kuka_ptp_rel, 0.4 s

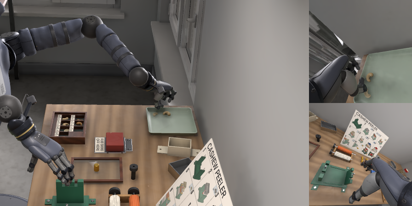R joints 63 70 -27 107 73 -96 25, 503 -403 215, 0 0 -100, 100 0 0, 96, tips 15 -12 123, 21 106 124, 4 106 125, -13 107 122, -28 104 102. L joints 105 34 -123 79 58 -79 108, 682 342 45, 12 17 -98, -55 -81 -20, 15, tips 17 -26 107, 17 -68 108, 7 -43 74, -10 -40 66, -22 -39 60. Torso joints 554. Base. Camera 988 -1451 1121, -17 85 -51, 97 23 6

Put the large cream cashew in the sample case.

L: PTP_REL {A1 -2.93, A2 -1.43, A3 0.17, A4 -2.30, A5 -1.17, A6 1.30, A7 1.12}
